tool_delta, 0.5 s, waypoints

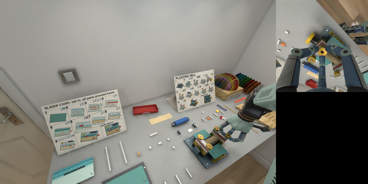R 494 531 316, 1 100 1, -84 1 -55, 21, tips 0 -18 145, 17 9 145, -16 10 144. Base. Camera 668, 0 60 80, 100 0 0

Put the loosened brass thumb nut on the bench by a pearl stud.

R499481473499500539485t500510495i484491491m514493492 B500500500
